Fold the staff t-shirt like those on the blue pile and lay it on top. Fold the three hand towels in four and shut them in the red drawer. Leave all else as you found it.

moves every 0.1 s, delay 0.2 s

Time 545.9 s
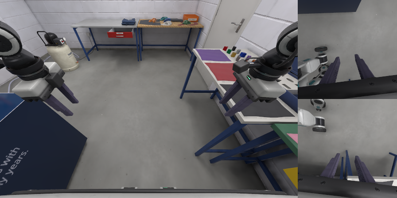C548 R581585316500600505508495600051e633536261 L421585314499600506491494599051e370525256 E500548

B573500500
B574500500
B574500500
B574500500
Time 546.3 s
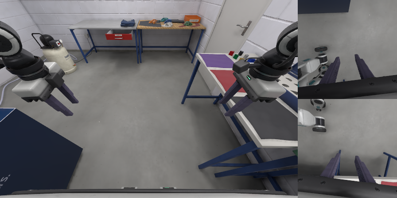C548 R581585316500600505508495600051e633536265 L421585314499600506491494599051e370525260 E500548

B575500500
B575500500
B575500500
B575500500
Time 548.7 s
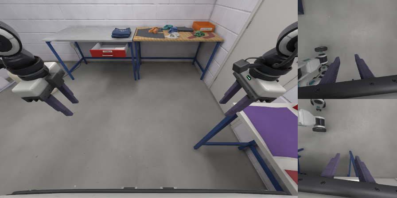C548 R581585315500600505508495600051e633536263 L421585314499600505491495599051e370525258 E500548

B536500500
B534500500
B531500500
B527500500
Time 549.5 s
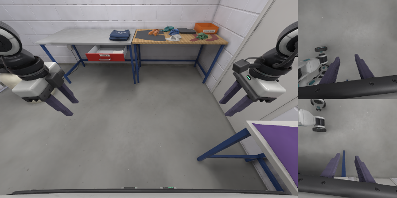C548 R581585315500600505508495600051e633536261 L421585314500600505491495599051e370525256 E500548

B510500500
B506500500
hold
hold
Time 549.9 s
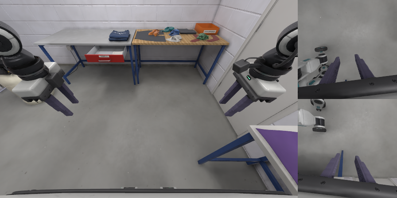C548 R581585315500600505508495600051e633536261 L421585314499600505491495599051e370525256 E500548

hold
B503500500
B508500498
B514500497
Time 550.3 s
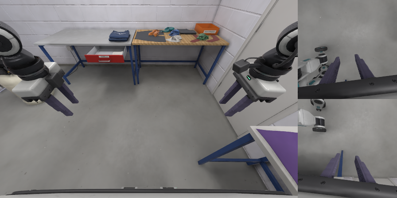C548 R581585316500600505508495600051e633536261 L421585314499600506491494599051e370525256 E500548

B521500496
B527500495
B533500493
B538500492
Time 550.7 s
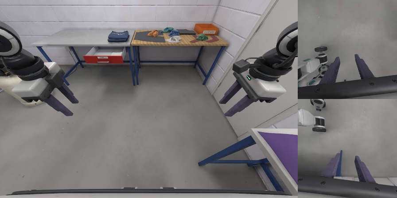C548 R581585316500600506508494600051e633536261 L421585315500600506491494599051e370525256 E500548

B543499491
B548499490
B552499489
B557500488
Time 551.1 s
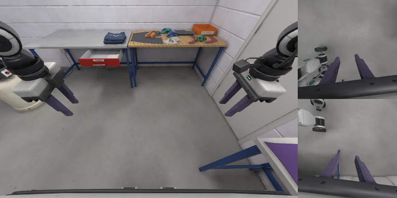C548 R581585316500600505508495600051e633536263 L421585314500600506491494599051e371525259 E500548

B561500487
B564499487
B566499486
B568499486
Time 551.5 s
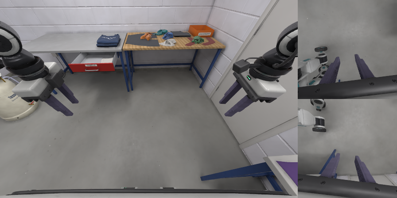C548 R581585316500600505508495600051e633536261 L421585314500600506491494599051e370525256 E500548

B570499485
B571499485
B572499485
B572499485
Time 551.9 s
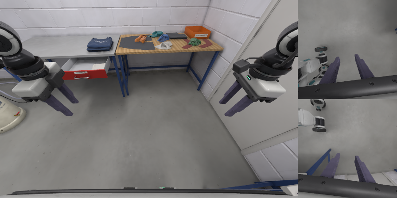C548 R581585316500600505508495600051e633536261 L421585314500600506491494599051e370525256 E500548

B572499485
B570499486
B568499486
B566499486
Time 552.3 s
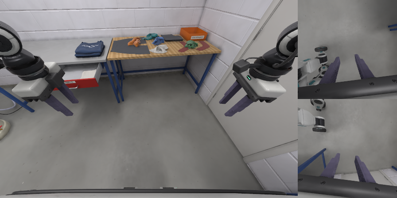C548 R581585315500600505508495600051e633536261 L421585314499600505491494599051e370525256 E500548

B564499486
B561500487
B557500488
B553499489
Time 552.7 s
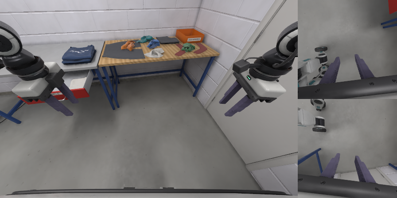C548 R581585315500600505508495600051e633536263 L421585314499600505491495599051e370525260 E500548

B548499490
B543500491
B538500492
B533500494
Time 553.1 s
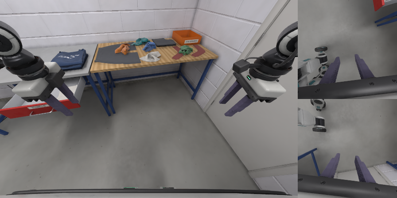C548 R581585315500600505508495600051e633536261 L421585314499600505491495599051e370525256 E500548

B527500495
B520500496
B514500497
B508500498
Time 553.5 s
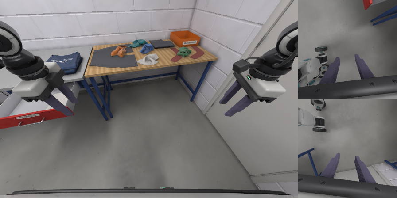C548 R581585315500600505508495600051e633536261 L421585314499600505491495599051e370525257 E500548

B504500499
B505500501
B510500502
B517500503
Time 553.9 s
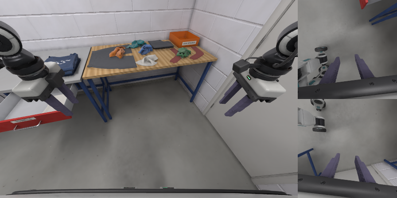C548 R581585315500600505508495600051e633536261 L421585314499600505491495599051e370525256 E500548

B523500504
B529500505
B535500506
B541500507
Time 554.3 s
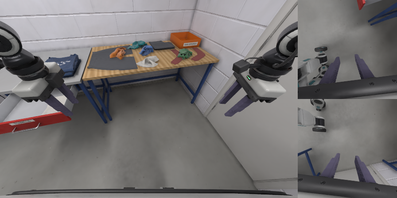C548 R581585316500600505508495600051e633536261 L421585314499600506491494599051e370525256 E500548

B546500508
B550501509
B554501510
B558501511
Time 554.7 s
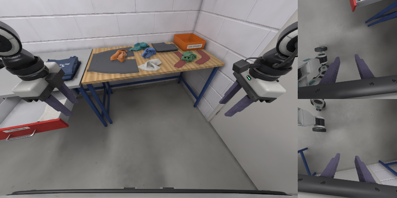C548 R581585316500600505508495600051e633536261 L421585314499600506491494599051e370525256 E500548

B561500511
B564500511
B567501512
B569501513
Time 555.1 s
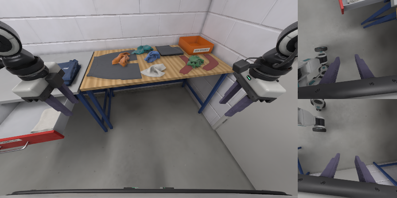C548 R581585315500600505508495600051e633536261 L421585314500600506491494599051e370525256 E500548

B571501513
B572501513
B572501513
B572501513
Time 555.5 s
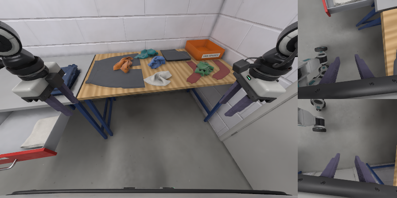C548 R581585316500600505508495600051e632536266 L421585314500600506491494599051e370525259 E500548

B571501513
B570501513
B568500512
B566500512
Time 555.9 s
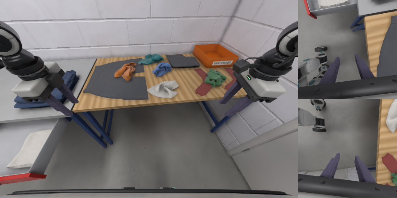C548 R581585315500600505508495600051e633536261 L421585314500600506491494599051e370525256 E500548

B563501511
B560501511
B556501510
B552500509
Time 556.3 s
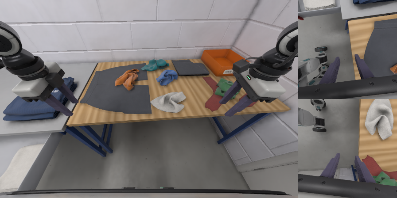C548 R581585315500600505508495600051e632536261 L421585314499600506491494599051e370525256 E500548

B548500508
B543500508
B538500507
B532500506
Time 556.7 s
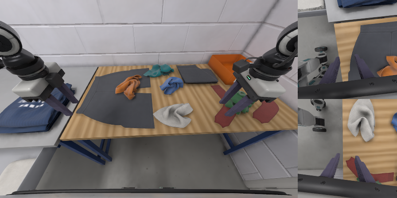C548 R581585315500600505508495600051e633536261 L421585314500600505491495599051e370525256 E500548

B526501505
B520501504
B514500503
B508499501
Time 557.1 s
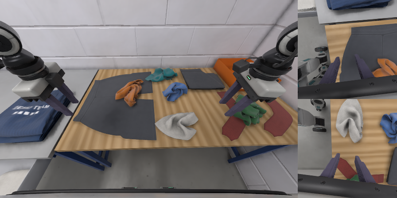C548 R581585315500600505508495600051e632536261 L421585314499600505491495599051e370525256 E500548

hold
hold
hold
hold
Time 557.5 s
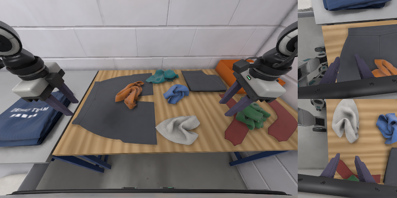C548 R581585315500600505508495600051e632536261 L421585314499600505491495599051e370525256 E500548

hold
R497502500500498500500 L503501504500498499500
R493504500500495500500 L507503509500496499500
R489506500499492500500 L511505514501494499500
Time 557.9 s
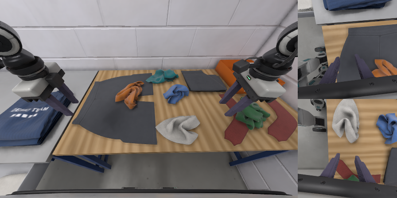C548 R581585316500600505508495600051e632536261 L421585315500600506490494599051e370525256 E500548

R486507500499490500500 L514506517501492498500
R483508500500489500500 L516507521501490497500
R482509500500487500500 L519508524501489497500
R481510501499486500500 L520509524501489497500
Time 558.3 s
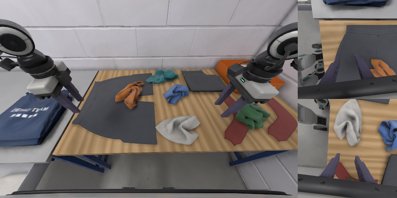C548 R576587315500600504497496600051e631537264 L425587320501600506482494598051e373524261 E500548

R481510501499486500500 L519508525502489497500
R481510500500487500500 L519508525502489496500
R481510499500487500500 L519508524502489496500e514499518
R481510500499486500500 L519508524502489497500e515499518
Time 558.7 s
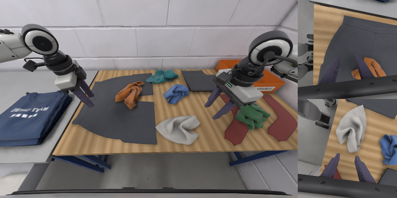C548 R567592315499600503474497597051e627539271 L435591332505600508463494593051e380524273 E500548

R481510500499486499500 L519508525502489497500e516500518
R481510500500487500500 L519508525501489496500
R481509500500487500500 L519508524501489496500
R482509500499486500500 L520508524502489497500
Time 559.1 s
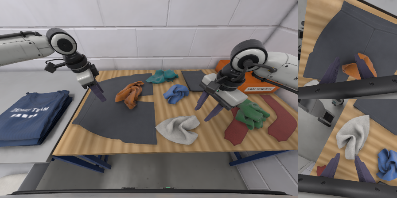C548 R560596315500600502457498590051e623541276 L442594342508599511449494586051e385524280 E500548

R481510500499486500497 L519508525502489497500
R481510500500487500500 L519508525502488497500
R481510500500487500500 L519508525502488497500
R481510500499486500500 L519508525502489497500
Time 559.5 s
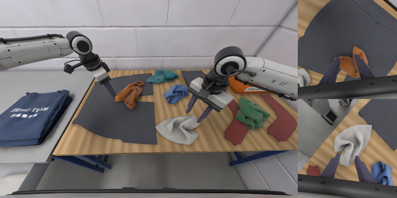C548 R551600315500600501439499579051e618543281 L450598353511598514435496576051e393526287 E500548

R482510500499487500500 L519508524502490497500e521502513
R484508501500489500500 L516507521501491497500
R486507500500490500500 L513505518501492497500
R489505500500492500500 L510504514501493498500
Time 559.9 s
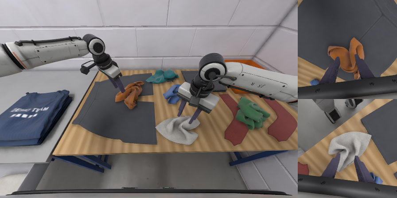C548 R543605315500600500424500565048e612545287 L459601364512598518423498564051e403528294 E500548

R493504500500495500500 L507503510501495499500
R496502500500497500500 L504501505
hold
L500500500
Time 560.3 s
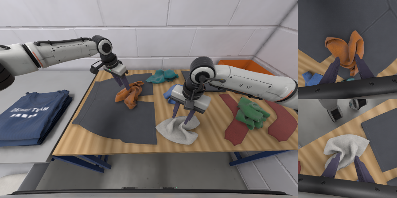C548 R538607315500600500416500555048e608547290 L464603370513597520416500555051e409529298 E500548

hold
hold
R501500501502499500500 L501501498500502500500
R501500503504497499500 L502502496500505501497
R501500505505496498500 L503503494499508502500
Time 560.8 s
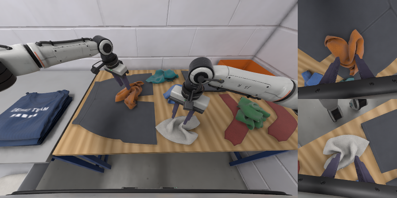C548 R538607315500600500416500554048e608547290 L464603370513597520416500555051e409529298 E500548

R501501506506494498500 L503504492499509502500
R501501507508493498500 L504504490498511503500
R502500508509492497500 L505504488498513503500
R502500509510492497500 L506505488498514503500
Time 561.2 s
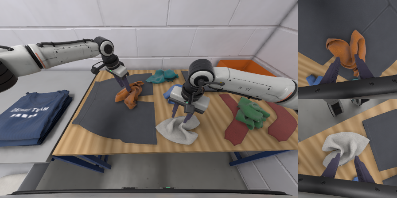C548 R538607317502600508413498549048e608546290 L465605368513598518423499563048e409530298 E500548

R501501509510492498500 L505506488498514503496
R501501509510492497500 L505505489498513503500
R502500509509492497500 L505504489499513503500e503497501
R501499509509492497500e504496498 L504504489499513503500
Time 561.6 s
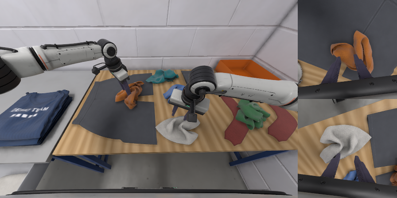C548 R539608321504597523407495537048e610546289 L467607363511599512438498578044e410531298 E500548

R501500508510491497500 L504504488498513503497
R501500509510491497500 L505506488497514503500
R501500509509492497500 L505506489498514503500
R500500508509492498500 L505505489499513503500
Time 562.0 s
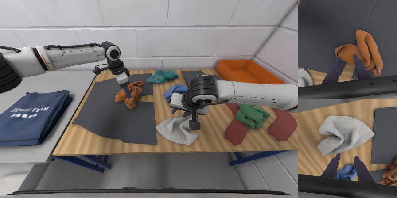C548 R539608325504592539403495522048e611546288 L469609357508599507457497590041e412531299 E500548

R501499508510492498500 L504504488498513504497
R501499508510492497500 L504504488498513504500
R500499508510492497500 L504505489498513503500
R500500507508493498500 L504505491498512502500
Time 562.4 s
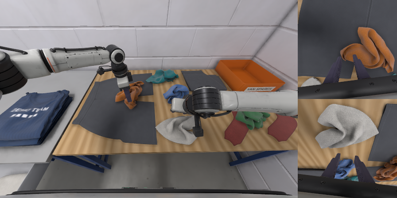C548 R540608329502586551401496511048e613546286 L471611353505600504474498597038e414531300 E500548

R501500506507494498500 L504504492499510502500
R501500505506496498500 L502502494499507502500
R500500503504497499500 L501502496499505502500
L501501498
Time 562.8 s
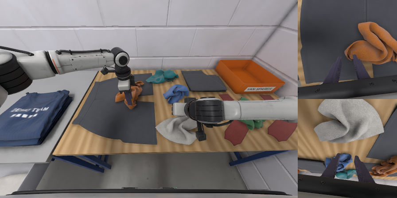C548 R540607332499579562400499500048e615547284 L473613348501600501492499600038e416532300 E500548

L501501499500501500500
L500500500
hold
R500500501
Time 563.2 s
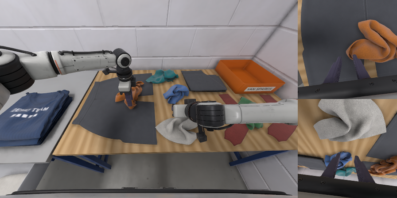C548 R540607333498577564400500497048e616548283 L473614347500600500497500600038e416532301 E500548

R501499507499500500500 L500502499
R502498513497499500500 L500504499
R503497520496500500500 L500506499
R504496525495500500500 L500507499
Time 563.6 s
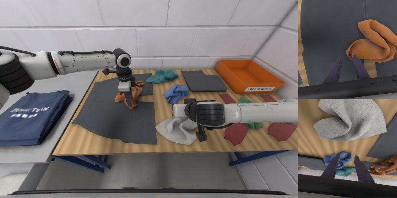C548 R540607335498577563400500497048e616546284 L473614347500600500497500600038e416533301 E500548

R504495531494500500500 L501509499
R504496534493500500500 L501510499e501502500
R504496536493500500500 L500511499e501501500
R504496536493500500500 L500511499
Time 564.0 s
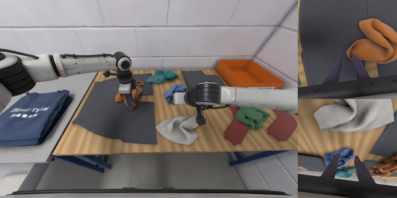C548 R542606345498582558400500497048e615544285 L474617347500600500497500600038e416534301 E500548

R503497536494500500500 L501511499
R502497536495500500500 L500511500
R501497536495500500500 L499511500
R501497536495500500500 L499510499
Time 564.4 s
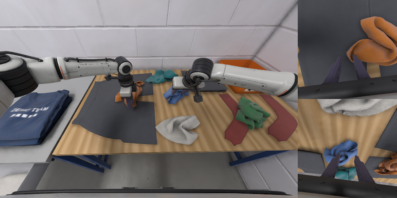C548 R543604363499588547400500497048e607541292 L474622346500600500497500600038e417536301 E500548

R501498533495500500500 L500509499
R501499527496500500500 L500508499
R501499520498500499500 L500506500
R500499514499500499500 L500505500
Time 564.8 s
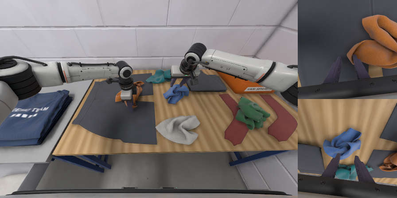C548 R543603376498592540400499497048e598540297 L474626346500600500497500600038e417538301 E500548

R500499508
R501500503500500500500
hold
hold
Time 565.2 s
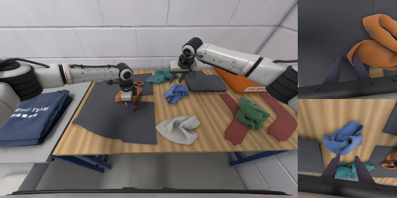C548 R543603383499593537400500497048e592539300 L474628346500600500497500600038e418539301 E500548

L500502501499500500489
L500502503499500500480
L500501504
L500501504500500500472
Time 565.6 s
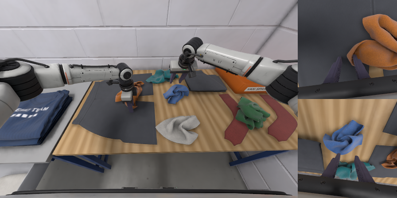C548 R543602383499593538400500497048e592539300 L474628347500600500497500600037e418539301 E500548

L500502504
L500502505500500500463
L500501504
L500501503
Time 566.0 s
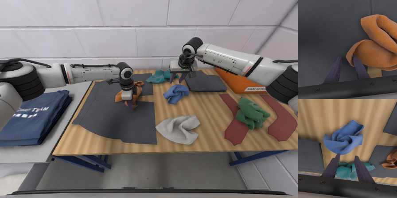C548 R543603383499593538400500497048e592539300 L474628348500600500497500600037e419539301 E500548

hold
hold
hold
hold
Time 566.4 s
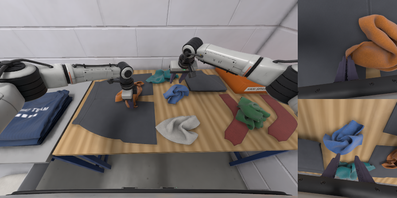C548 R543603383499593538400500497048e592539300 L474628349500600500497500600003e420539302 E500548

hold
L500494501
L500487503501500500500
L499480505503500500500
L499475506504500500500
L499470507504500500500e495481498
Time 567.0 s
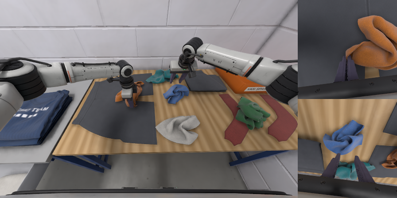C548 R543603383499593538400500497048e592539300 L474625350500600501497499600003e419538302 E500548

L499467509504500500500e497478498
L499466512506500500500
L499466514509500500500
L499466516511500500500
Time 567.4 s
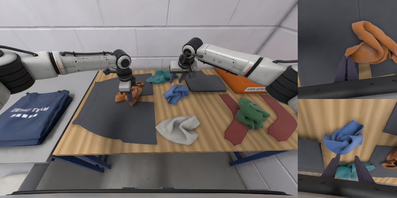C548 R543603383499593538400500497048e592540300 L473611354500600508497492600003e416529300 E500548

L498466518511500501500
L499466518510500501500
L499466517510500500500
L498466516511500500500e495482494
